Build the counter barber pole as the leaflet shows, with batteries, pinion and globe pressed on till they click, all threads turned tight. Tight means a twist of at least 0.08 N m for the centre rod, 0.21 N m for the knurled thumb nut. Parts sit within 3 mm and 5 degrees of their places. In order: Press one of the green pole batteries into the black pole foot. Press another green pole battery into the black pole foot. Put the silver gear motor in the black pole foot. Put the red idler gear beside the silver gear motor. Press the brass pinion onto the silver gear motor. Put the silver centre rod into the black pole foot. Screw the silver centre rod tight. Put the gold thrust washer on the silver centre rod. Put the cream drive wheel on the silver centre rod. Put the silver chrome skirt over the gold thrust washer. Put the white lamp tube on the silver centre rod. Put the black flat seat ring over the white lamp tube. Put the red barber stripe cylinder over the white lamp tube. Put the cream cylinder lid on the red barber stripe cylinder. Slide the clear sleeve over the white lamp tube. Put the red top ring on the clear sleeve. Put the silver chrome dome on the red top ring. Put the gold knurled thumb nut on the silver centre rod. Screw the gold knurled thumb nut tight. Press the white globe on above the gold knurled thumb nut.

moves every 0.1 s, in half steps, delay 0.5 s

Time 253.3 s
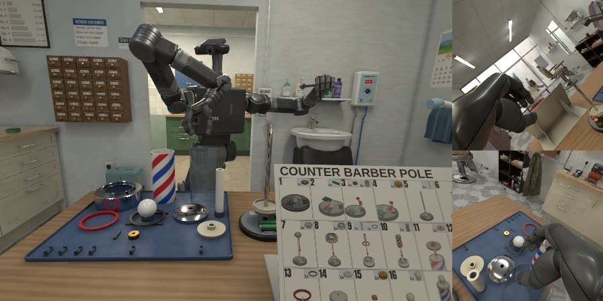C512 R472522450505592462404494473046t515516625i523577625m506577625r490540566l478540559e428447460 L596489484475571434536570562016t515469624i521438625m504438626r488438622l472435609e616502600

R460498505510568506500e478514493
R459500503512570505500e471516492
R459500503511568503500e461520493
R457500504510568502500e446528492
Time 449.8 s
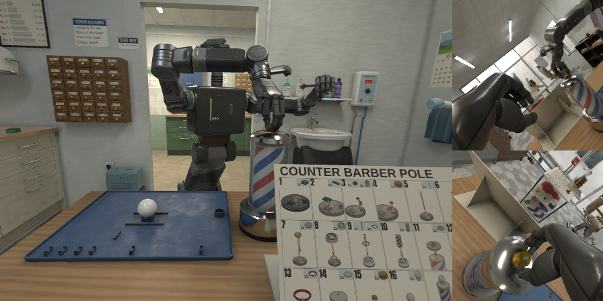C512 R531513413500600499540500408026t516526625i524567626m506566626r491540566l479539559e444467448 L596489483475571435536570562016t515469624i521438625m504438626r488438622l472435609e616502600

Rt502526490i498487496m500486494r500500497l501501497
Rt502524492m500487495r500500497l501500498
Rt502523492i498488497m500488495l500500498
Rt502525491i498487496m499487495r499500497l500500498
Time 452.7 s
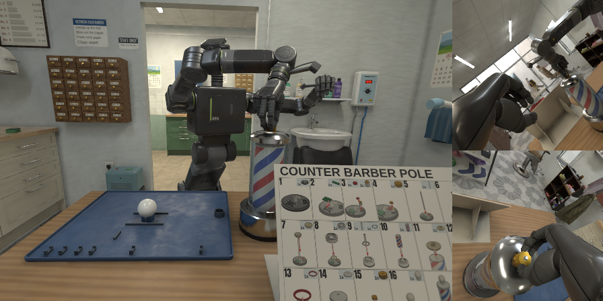C512 R532513412500600500435500424021t515529624i524565625m506565625r490543556l478542551e474467457 L596489484475571435536570562016t515469624i521438625m504438626r488438622l472435609e616502599

Rt504519494i498491497m500490496
Re509496509
Rt504522493i498489497m500489496
Rt505525491i498488496m500487495
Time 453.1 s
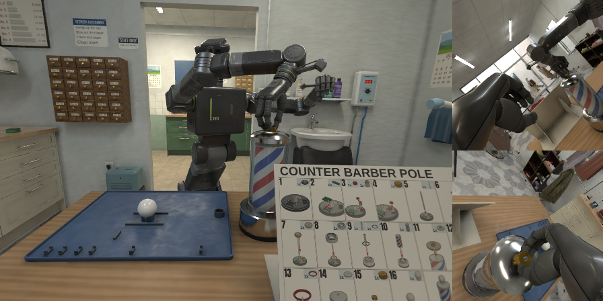C512 R532513412500600500414500448021t515529624i524565625m505565625r490543556l478542551e483471461 L596489483475571435536570562016t515469624i521438625m504438626r488438622l472435609e616502599

Rt505528490i498486496m500486494
Rt503518494i498491497m500491496
Rt500504499i499498499m500498499
Rt500499500i500501500m500501500
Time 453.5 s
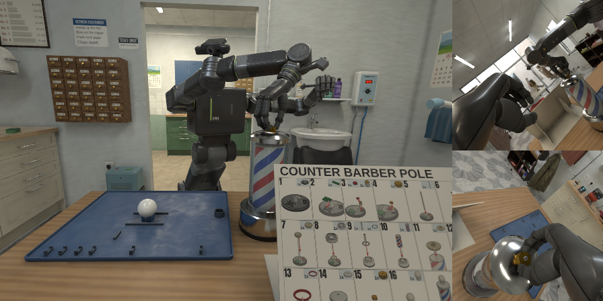C512 R532513412500600500411500454021t515528624i524565625m506565625r490543556l478542551e486471463 L596489483475571435536570562016t515469624i521438625m504438626r488438622l472435609e616502600

R496494502t500498500i500501500m500501500
R496494502t500498500i500502500m500502500
R496494502t500498500i500502500m500502500
Rt500494500i500507500m500507500r500499502l500499501
R496496502t500491500i500509500m500510500r500497503l500498505
Rm500508500r500498506l500499504
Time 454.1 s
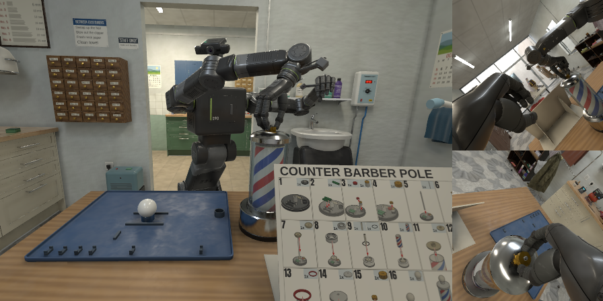C512 R532513412500600500411500454025t515526624i524567625m506567626r490543556l478542551e486471463 L596489483475571435536570562016t515469624i521438625m504438626r488438622l472435609e616502600

Rr500499504l501498504
Rr500500503l501499504
Rt500503500i499499500m500498499r500500505l501499505
R496502500499498498500t500502500i499500500m500499499
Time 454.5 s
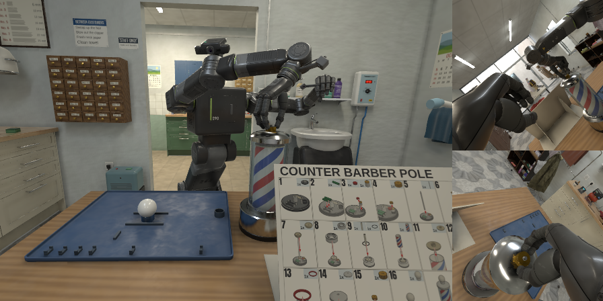C512 R532512413500600500411500454033t515523624i524571625m506571626r490542557l478541551e486471463 L596489484475571435536570562016t515469624i521438625m504438626r488438622l472435609e616502600

R496504500499492498500t501512499i499495500m500494499r500500502l500501501
R496504500499478498500t500502500i500497500m501497500r500500501
R496500500500464500500t500507499i500496500m500497500
R496498500500440500500t499497501i501500500m500501501l500500501
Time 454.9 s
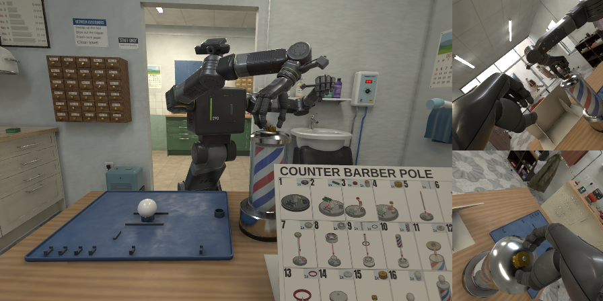C512 R532512413500600500411500454044t515517624i524577625m506577625r490540563l479539558e486471463 L596489483475571435536570562016t515469624i521438625m504438626r488438622l472435609e616502600

R496498500500414500500t500504500i500498500m500498500l500499500
R496498502500392500500t500497500i500499500m500499500
R496498502502382499500t500498500m500499500e381486460
R496496502501380497500
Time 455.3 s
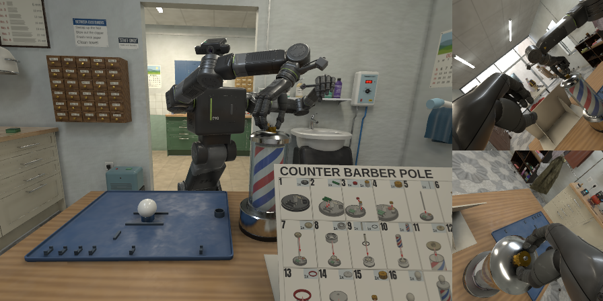C512 R532513412500600500417500443034t516524624i523573625m506573625r490540566l479540559e481469460 L596489483475571435536570562016t515469624i521438625m504438626r488438622l472435609e616502600

R496498502501380497500l500500501
R496498502499390498500t500505500i500495500m500494500
R498498501500406500500t500504500i500496500m500496500
R497498499499432498500t501510498i500496499m500496498r500500499l501501499
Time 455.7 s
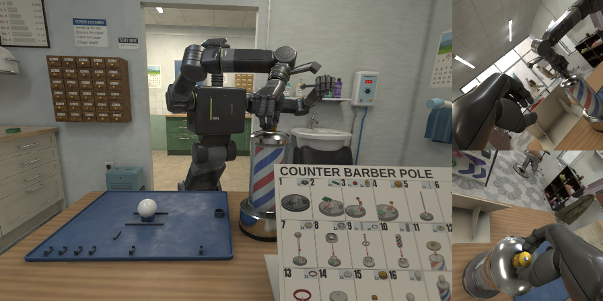C512 R532513412500600500468500405033t515523624i524571625m506572625r490540566l479539559e462463453 L596489484475571434536570562016t515469624i521438625m504438626r488438622l472435609e616502600

R497498499499456498500t500501500i500499500m500498500r499500500l501500500
R497500499501478497500t500498500i500496500m500496500
R497498499t499502500i500499500m500500501
R497498499502498499500t501518495i499493498m500494497r500501498l500500498
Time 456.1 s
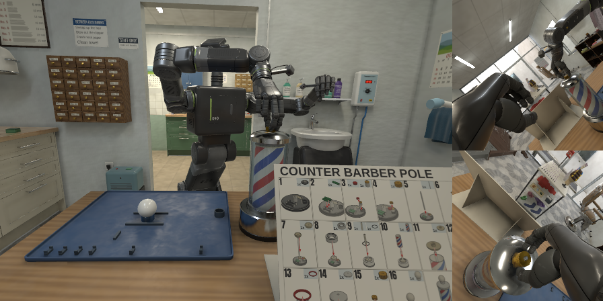C512 R532513413500600500538500408028t515525624i524568625m506568625r490540566l478539560e443467448 L596489483475571435536570562016t515469624i521438625m504438626r488438622l472435609e616502600

Rt503533488i498488496m500489495r500500497
Rt503535485i498485495m499485493l501500497
Rt503535485i498484494m499484493r500500497l501501497
R497498499i498483494r500500497
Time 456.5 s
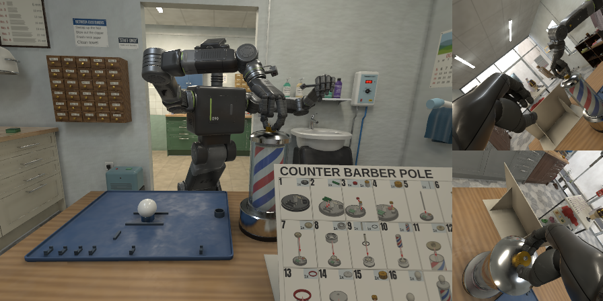C512 R532513412501600500556500417026t516525624i524566625m506566625r490540566l479539560e439470447 L596489484475571435536570562016t515469624i521438625m504438626r488438622l472435609e616502600

Rm500484493l500500498
Rr500500497l500500498
R497498499500504500500
R497498499498518501500t502534485r500501497l500501498
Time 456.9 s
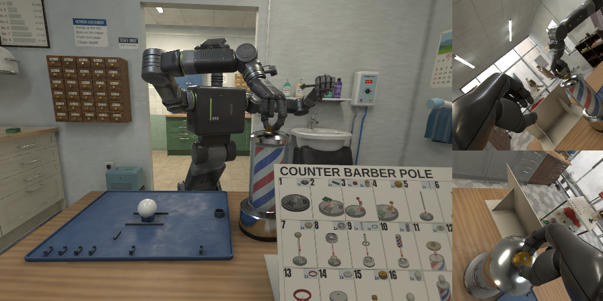C512 R532513413501600500557500418021t516529623i523565625m505566624r490540563l479539557e439470447 L596489484475571435536570562016t515469624i521438625m504438626r488438622l472435609e616502600

R499498498499532503500
R499498498498540501500
R499498498500544500500t504533486i498485495r500501498l500501498
R496498497500546500500
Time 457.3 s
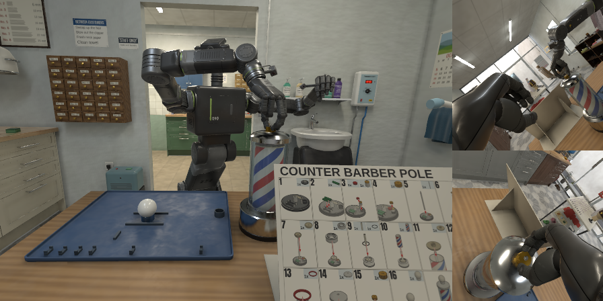C512 R532513413501600500556500417021t516529624i524565625m505565624r490540559l479540554e439470447 L596489484475571435536570562016t515469624i521438625m504438626r488438622l472435609e616502600

R496498497500546500500
R496498497498544501500t506531487i497487496m500486494r500502499
R496498497500544500500t506530488l500501500
R495498498500546500500i497488496
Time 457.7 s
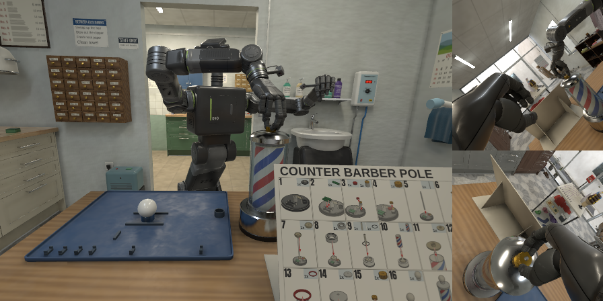C512 R532513413500600500536500407021t513529624i524564624m505565624r490541557l478541552e444467448 L596489484475571434536570562016t515469624i521438625m504438626r488438622l472435609e616502600

R495498498500546500500t507529488
R495498498500546500500
R496498500500546500500
R496498500500546500500
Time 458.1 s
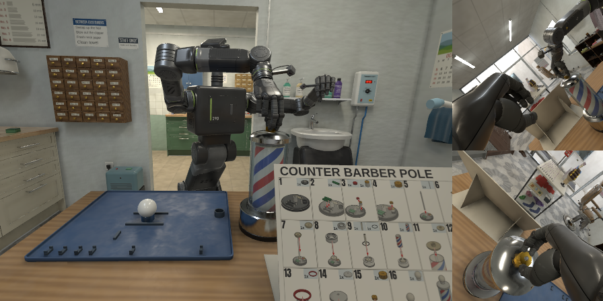C512 R532513413500600500508500400021t513529624i524564625m505565624r490543556l478541551e451465450 L596489484475571435536570562016t515469624i521438625m504438626r488438622l472435609e616502600

R496498500501546502500
R496498500501544502500
R496498500500544500500
R496498500498546501500t508529488
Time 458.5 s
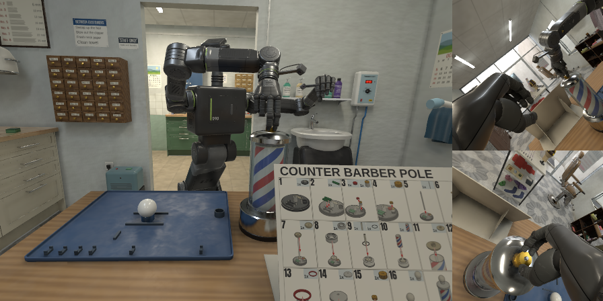C512 R532513412500600500475500403021t513529624i524564625m505565624r490543556l478542551e458464452 L596489484475571435536570562016t515469624i521438625m504438626r488438622l472435609e616502599

R494498501498544501500
R494498501500534500500
R494498501500522500500
R494498501500516500500t510529488
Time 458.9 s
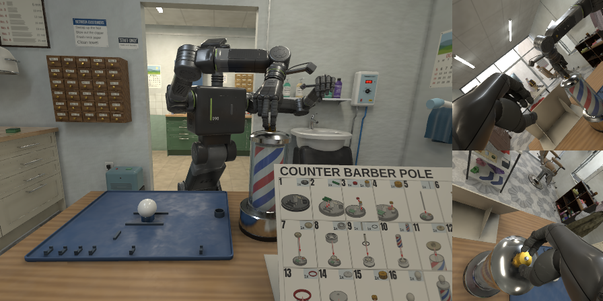C512 R532513412500600500451500413021t513529624i524564625m505566624r490543556l478542551e467465454 L596489483475571435536570562016t515469624i521438625m504438626r488438622l472435609e616502599

R494498501500516500500
R496498500500516500500
R496498500500516500500
R496498500500516500500
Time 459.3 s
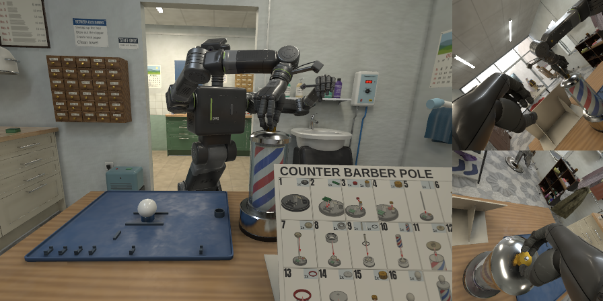C512 R532513412500600500432500427021t513529623i524564625m505565624r490543556l478542551e473467457 L596489483475571435536570562016t515469624i521438625m504438626r488438622l472435609e616502600

R495498503500516500500
R495498503500514500500
R494498501500514500500
R494498501500516500500t511529488e522520504
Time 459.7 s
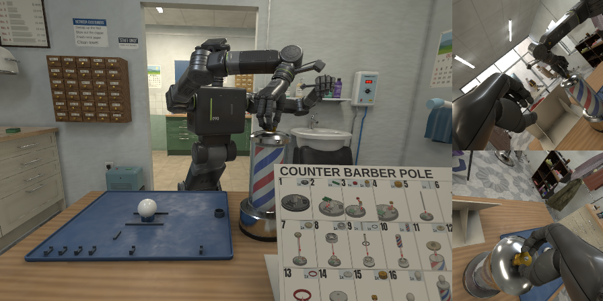C512 R532513412500600500425500434021t513529624i524564625m505565624r490543556l478542551e477468458 L596489484475571435536570562016t515469624i521438625m504438626r488438622l472435609e616502600

R495498503500516500500
hold
hold
Rt509528489m500487495
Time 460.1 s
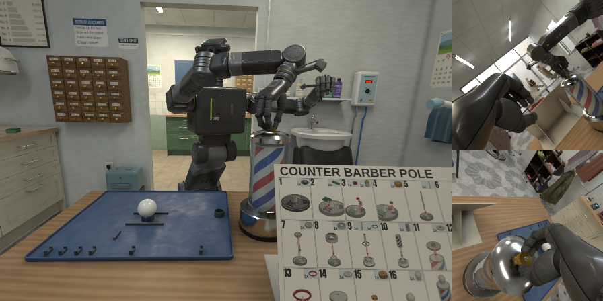C512 R532513412500600500420500440021t513529624i524564625m505565624r490543556l478542551e479469459 L596489483475571435536570562016t515469624i521438625m504438626r488438622l472435609e616502600

R496496500t504514496i499494499m500494498
Rt499500500i500501500m499500500
Rt500499500m500501500
R496494502t501499500i500502500m500502500
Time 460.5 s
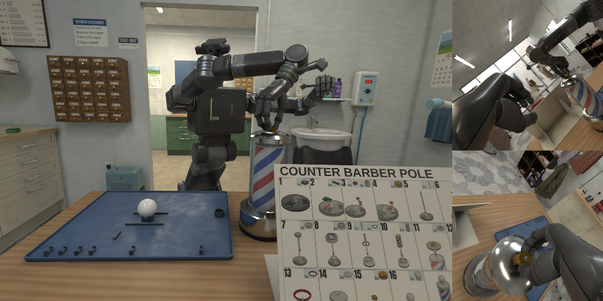C512 R532513412500600500416500445021t515529624i524564625m506565624r490543556l478542551e481471459 L596489483475571435536570562016t515469624i521438625m504438626r488438622l472435609e616502600

Rt501499500i500502500m500502500
R496494502t501498500i500503500m500503500
Rt501490499i500509500m500509500r500499502l500500502
Rt501490500i500509500m501509500r500498506l501498505
Rt500493500i500507500r500498504l501497506
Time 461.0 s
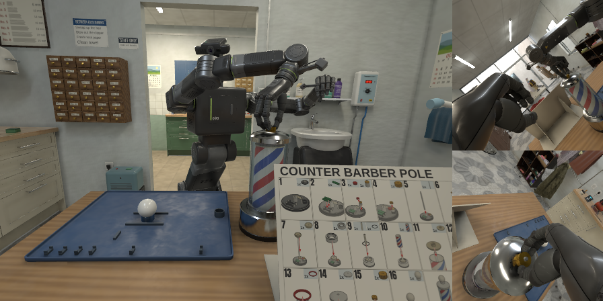C512 R532513412500600500416500446025t514526624i524566625m505567625r490543556l478542551e482471460 L596489484475571435536570562016t515469624i521438625m504438626r488438622l472435609e616502600

Rr500499506l501499503
Rr500499505l500500502
R498500501500498500500t500506500i499496500m500496500r500499505l500499503
R497502504502492499500
